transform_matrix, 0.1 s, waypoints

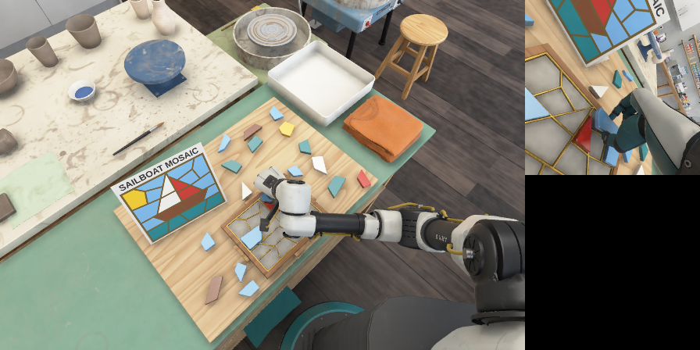R 374 -455 56, -14 -26 -96, 83 -55 3, 14, tips 15 25 124, 15 63 125, 7 45 63, -10 43 56, -22 42 51. Base. Camera 330 -31 924, 8 -48 -87, -99 -13 -1
matrix: 0.534 0.834 -0.140 0.374 0.794 -0.551 -0.256 -0.455 -0.291 0.026 -0.956 0.056; gripper: 0.014; thumb: 0.015 0.025 0.124; index: 0.015 0.063 0.125; middle: 0.007 0.045 0.063; ring: -0.010 0.043 0.056; little: -0.022 0.042 0.051
base: 0.000 0.000 0.000

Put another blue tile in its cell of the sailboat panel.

matrix: 0.540 0.830 -0.139 0.376 0.790 -0.557 -0.254 -0.457 -0.289 0.027 -0.957 0.046; gripper: 0.000; thumb: 0.016 0.041 0.120; index: 0.017 0.049 0.121; middle: 0.007 0.044 0.064; little: -0.021 0.042 0.051
base: 0.000 0.000 0.001
